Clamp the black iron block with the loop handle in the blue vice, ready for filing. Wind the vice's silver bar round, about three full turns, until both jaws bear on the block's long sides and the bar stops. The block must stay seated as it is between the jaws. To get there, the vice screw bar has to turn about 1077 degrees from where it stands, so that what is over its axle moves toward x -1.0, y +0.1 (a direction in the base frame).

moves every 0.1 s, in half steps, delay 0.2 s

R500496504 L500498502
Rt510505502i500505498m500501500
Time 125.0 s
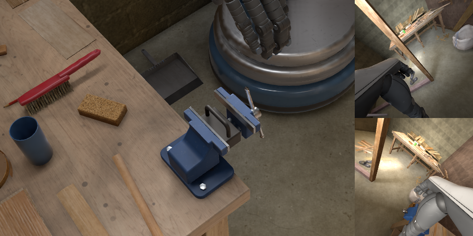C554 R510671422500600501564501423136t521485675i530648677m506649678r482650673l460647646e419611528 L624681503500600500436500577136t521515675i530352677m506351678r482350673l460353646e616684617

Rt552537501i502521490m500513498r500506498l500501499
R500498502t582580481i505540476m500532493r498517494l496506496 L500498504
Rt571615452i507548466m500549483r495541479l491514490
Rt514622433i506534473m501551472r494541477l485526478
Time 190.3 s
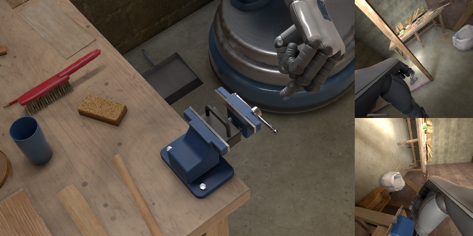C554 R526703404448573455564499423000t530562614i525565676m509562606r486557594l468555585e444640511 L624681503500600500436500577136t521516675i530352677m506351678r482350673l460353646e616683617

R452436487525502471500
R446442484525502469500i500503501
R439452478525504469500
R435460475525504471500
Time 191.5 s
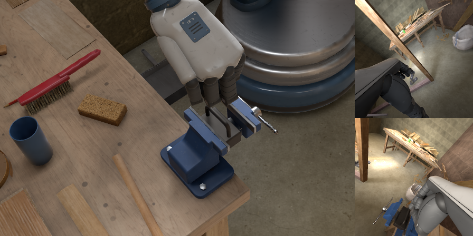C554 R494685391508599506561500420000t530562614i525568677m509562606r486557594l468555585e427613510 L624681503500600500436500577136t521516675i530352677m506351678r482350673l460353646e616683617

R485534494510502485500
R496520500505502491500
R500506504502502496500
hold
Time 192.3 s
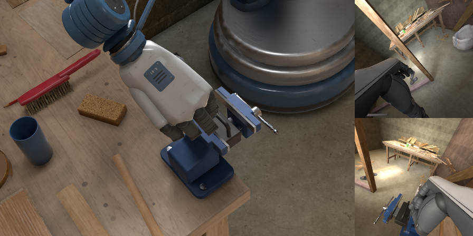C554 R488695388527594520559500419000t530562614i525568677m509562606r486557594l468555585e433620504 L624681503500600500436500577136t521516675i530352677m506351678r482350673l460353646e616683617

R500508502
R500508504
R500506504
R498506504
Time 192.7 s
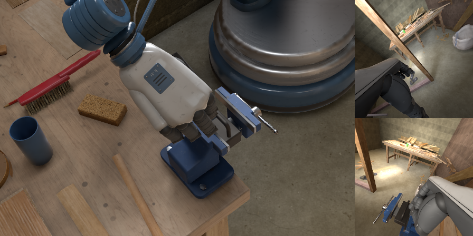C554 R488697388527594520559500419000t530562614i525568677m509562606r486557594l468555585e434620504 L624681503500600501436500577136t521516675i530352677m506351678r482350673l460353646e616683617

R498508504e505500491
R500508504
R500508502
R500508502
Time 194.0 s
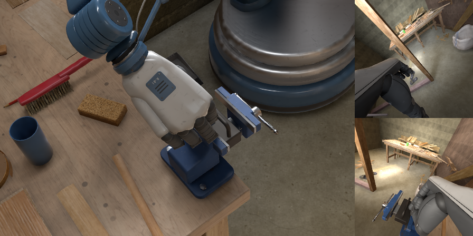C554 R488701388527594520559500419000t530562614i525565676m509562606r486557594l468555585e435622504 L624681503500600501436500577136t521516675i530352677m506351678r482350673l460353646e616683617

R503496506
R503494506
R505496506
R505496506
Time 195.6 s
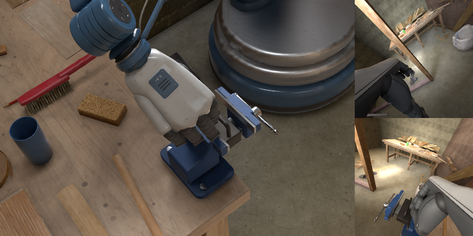C554 R489702389527594519559500419000t530562614i524569677m509562606r486557594l468555585e434622505 L624681503500600501436500577136t521516675i530352677m506351678r482350673l460353646e616683617

hold
R518496514i500501500
hold
R520496514
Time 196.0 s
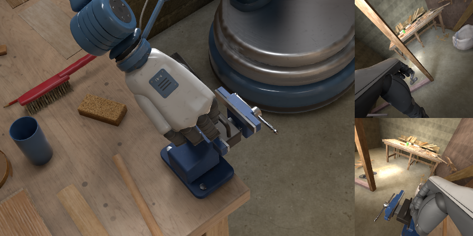C554 R489702389527594519559500419000t530562614i524569677m509562606r486557594l468555585e434622505 L624681503500600501436500577136t521516675i530352677m506351678r482350673l460353646e616683617

R522496516i500499500
Ri500498500
R522496518i500499500
R524496520i500501500
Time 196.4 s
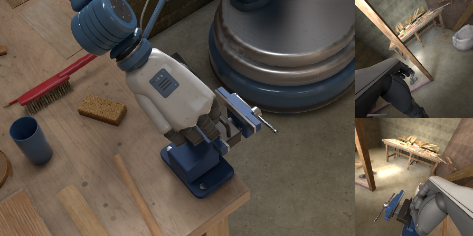C554 R489702389526595519559500419000t530562614i524569677m509562606r486557594l468555585e434622506 L624681503500600501436500577136t521516675i530352677m506351678r482350673l460353646e616683617

R502494504500500500500i500501500
R502496504i500499500
Ri500501501
R507496507
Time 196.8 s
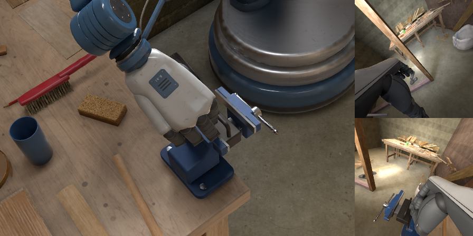C554 R489702389526595519559500419000t530562614i525567676m509562606r486557594l468555585e434622506 L624681503500600501436500576136t521516675i530352677m506351678r482350673l460353646e616683617

R505496508 L496498500
hold
R507496505502498498500 L502498504
hold
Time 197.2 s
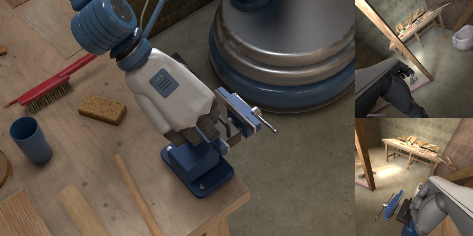C554 R489702389526595519558500419000t530562614i524568677m509562606r486557594l468555585e434622505 L624681503500600501436500577136t521516675i530352677m506351678r482350673l460353646e616683617

R509496505 L502498504
hold
R507496505
hold
hold
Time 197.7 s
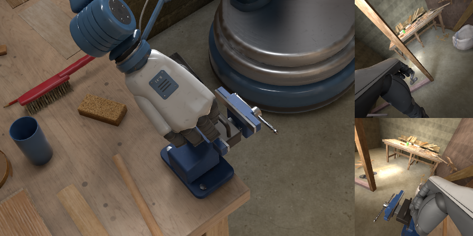C554 R489702389527594520559500419000t530562614i524568677m509562606r486557594l468555585e435622505 L624681503500600500436500577136t521516675i530352677m506351678r482350673l460353646e616683617

R505496508
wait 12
R507496507
R509496509
R511496509
R511496511
R513496511
R513496513 L500498504
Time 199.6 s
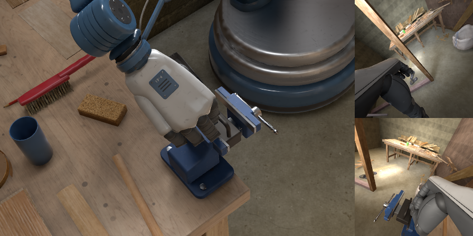C554 R489702389527594520559500419000t530562614i524568677m509562606r486557594l468555585e434622505 L624681503500600501436500577136t521516675i530352677m506351678r482350673l460353646e616683617

R515496512
R516496514
R518496514
R518496516
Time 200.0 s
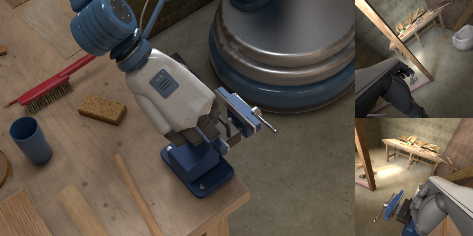C554 R489702389526594519559500419000t530562614i524568677m509562606r486557594l468555585e434622505 L624681503500600501436500577136t521516675i530352677m506351678r482350673l460353646e616683617

R520496516
R522496518
R524496520
hold
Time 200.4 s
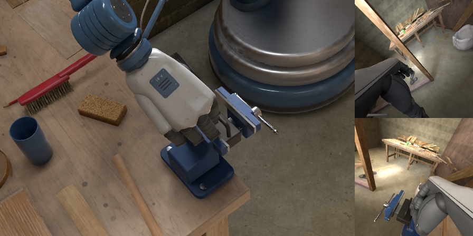C554 R489702389526595519559500419000t530562614i524569677m509562606r486557594l468555585e434622506 L624681503500600501436500577136t521516675i530352677m506351678r482350673l460353646e616683617

R526496519
R528496519i500499500 L505498506
hold
R528496521
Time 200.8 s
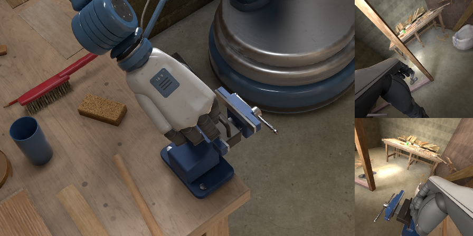C554 R489702389526595519559500419000t530562614i524569677m509562606r486557594l468555585e434622506 L624681503500600501436500577136t521516675i530352677m506351678r482350673l460353646e616683617

hold
Ri500499499
Ri500498499
Ri501497499
R526496521 L500498504
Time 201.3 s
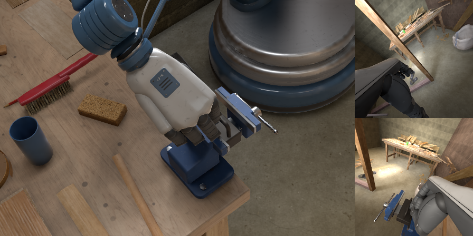C554 R489702389526595519559500419000t530562614i524568677m509562606r486557594l468555585e434622506 L624681503500600501436500577136t521516675i530352677m506351678r482350673l460353646e616683617

Ri500498499
R526496521i501497499
hold
Ri500498500 L502498504
Ri501497499
Ri501498499
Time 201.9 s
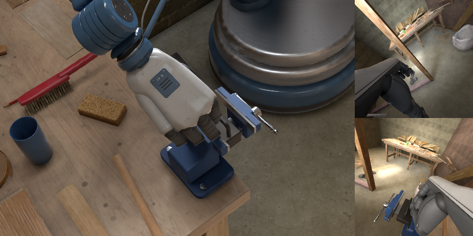C554 R489702389526595519559500419000t530562614i524568677m509562606r486557594l468555585e434622506 L624681503500600501436500577136t521516675i530352677m506351678r482350673l460353646e616683617

hold
Ri500500501
Ri500501501
Ri501500500
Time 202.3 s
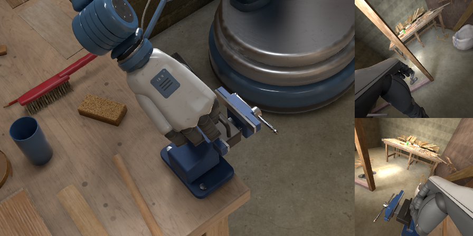C554 R489702389526595519559500419000t530562614i525567676m509562606r486557594l468555585e434622506 L624681503500600501436500577136t521516675i530352677m506351678r482350673l460353646e616683617

Ri500502501
hold
Ri501497499
hold
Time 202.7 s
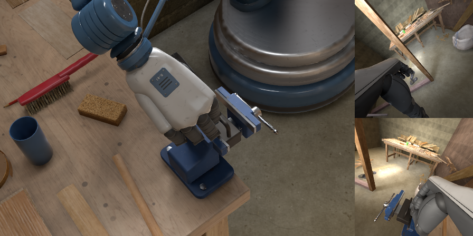C554 R489702389526595519558500419000t530562614i524570677m509562606r486557594l468555585e434622506 L624681503500600501436500577136t521516675i530352677m506351678r482350673l460353646e616683617

hold
Ri501496499
Ri501496499
Ri501497499
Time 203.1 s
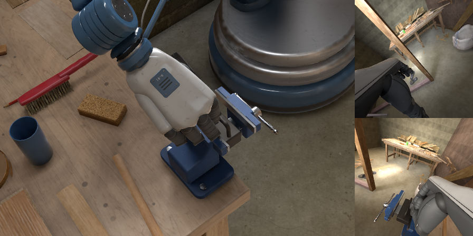C554 R489702389526595519558500419000t530562614i524568677m509562606r486557594l468555585e434622506 L624681503500600501436500577136t521516675i530352677m506351678r482350673l460353646e616683617

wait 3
Ri501497499
Ri501496499
hold
hold
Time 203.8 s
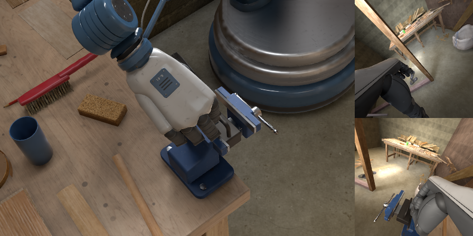C554 R489702389526595519558500419000t530562614i524568677m509562606r486557594l468555585e434622506 L624681503500600501436500577136t521516675i530352677m506351678r482350673l460353646e616683617

hold
hold
R520496516
R511496511
R505492506i501498499
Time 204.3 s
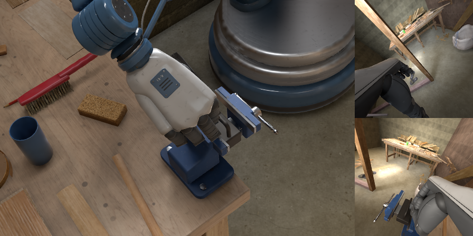C554 R489702389526595519559500419000t530562614i524568677m509562606r486557594l468555585e434622506 L624681503500600501436500577136t521516675i530352677m506351678r482350673l460353646e616683617

R498484500 L502498504
R498464500i500499500
R496444500
R494458503
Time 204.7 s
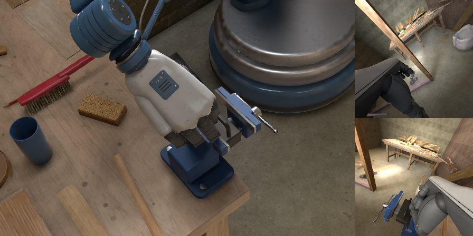C554 R489701388527594520559500419000t530562614i525565676m509562606r486557594l468555585e435622505 L625681503500600500436500576136t521516675i530352677m506351678r482350673l460353646e616683618

R494484503i500502501
Ri500503501e503494490 L498498500
hold
Ri499502501
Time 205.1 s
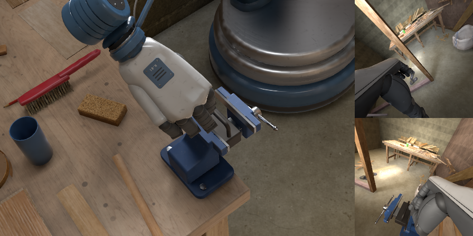C554 R488694388527594520559500419000t530562614i525566676m509562606r486557594l468555585e433620505 L624681503500600500436500577136t521516675i530352677m506351678r482350673l460353646e616683617

R504496504 L505498506
hold
R504492504498500502500
R503486506496500504500
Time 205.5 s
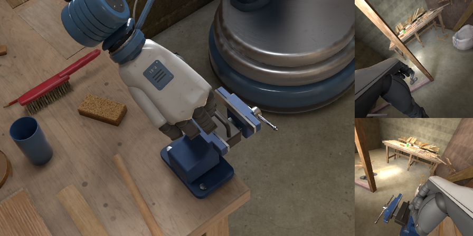C554 R488695388527594520559500419000t530562614i525567677m509562606r486557594l468555585e433619504 L624681503500600501436500577136t521516675i530352677m506351678r482350673l460353646e616683617

R509474509491500511500
R518460516486498518500
R533452527482498522500
R546452535479498526500
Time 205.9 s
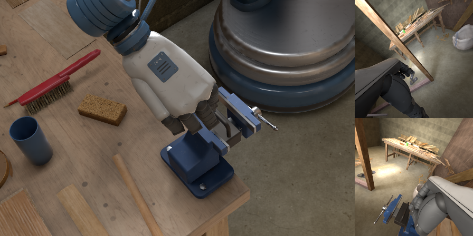C554 R489692388521596516559500419000t530562614i525567676m509562606r486557594l468555585e431617506 L624681503500600501436500577136t521516675i530352677m506351678r482350673l460353646e616683617

R556460538477498531500
R563470540477498531500
R567484539477498531500
R569496539475498529500
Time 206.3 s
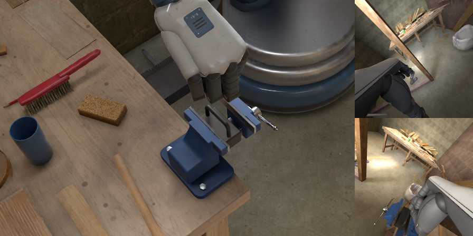C554 R498683394501600500560500420000t530562614i525567676m509562606r486557594l468555585e425610512 L624681503500600501436500577136t521516675i530352677m506351678r482350673l460353646e616683617

R570506535475496529500
R568518531475498531500
R563528527477498531500
R559536524477498529500
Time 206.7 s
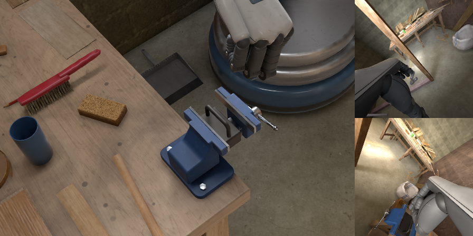C554 R511683400480596483561499421000t530562614i525567676m509562606r486557594l468555585e425610511 L624681503500600501436500577136t521516675i530352677m506351678r482350673l460353646e616683617

R552542519477498527500
R546548513477498527500
R539554510477498527500
R535560508477498529500
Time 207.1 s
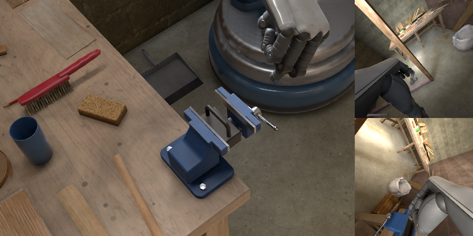C554 R522691404460586467562499422000t530562614i525567676m509562606r486557594l468555585e432616504 L624681503500600501436500577136t521516675i530352677m506351678r482350673l460353646e616683617

R531566509475496529500
R527568505475496531500
R520572502475498531500
R512574499475498531500
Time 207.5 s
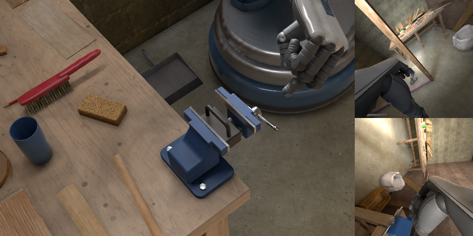C554 R528703404445569453564499423000t530562614i525566676m509562606r486557594l468555585e444633503 L624681503500600501436500577136t521516675i530352677m506351678r482350673l460353646e616683617

R506576499477498529500e556564518
R500568500479498526500
R496556500482498522500
R494538501488498515500
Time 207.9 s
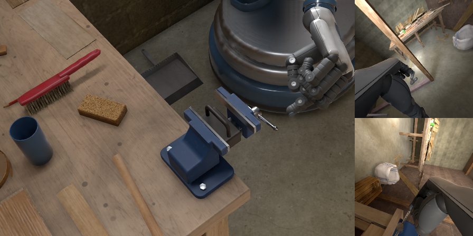C554 R531717402432546443564499423000t530562614i525566676m509562606r486557594l468555585e457650507 L624681503500600500436500577136t521516675i530352677m506351678r482350673l460353646e616683617

R487522495493498509500
R468508481
R452500469
R452494467
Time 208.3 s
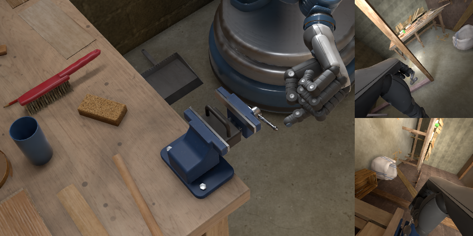C554 R529724401429534439565500424000t530562614i525566676m509562606r486557594l468555585e463656509 L624681503500600500436500577136t521516675i530352677m506351678r482350673l460353646e616683617

R467490477
R483490490
hold
hold
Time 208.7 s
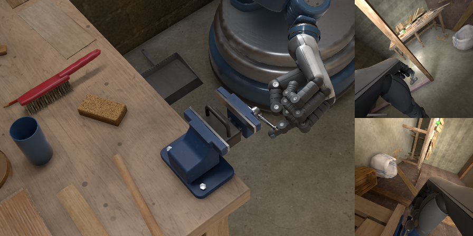C554 R521723395429535439565500424000t530562614i525566676m509562606r486557594l468555585e459652508 L624681503500600501436500577136t521516675i530352677m506351678r482350673l460353646e616683617

hold
R498494502
R496490500
R496488502
R498488502
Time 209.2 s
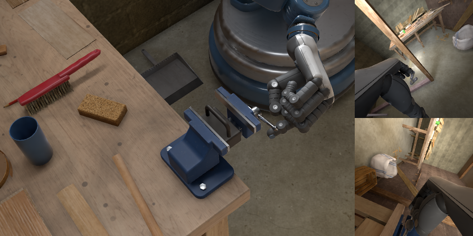C554 R520723395429535439565500424000t530562614i525566676m509562606r486557594l468555585e458651507 L624681503500600500436500577136t521516675i530352677m506351678r482350673l460353646e616683617

R500488504
R500488502e499492492
R498486502
R498484502
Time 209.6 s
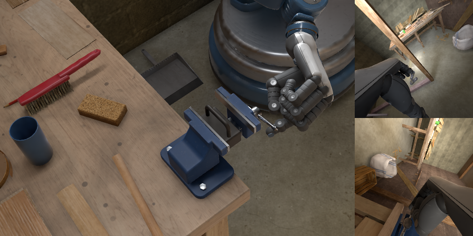C554 R520721395429535439565500424000t530562614i525567676m509562606r486557594l468555585e457650507 L624681503500600501436500577136t521516675i530352677m506351678r482350673l460353646e616683617

R498480504i500502501
R498478504
R500474502
R500472500i499501500
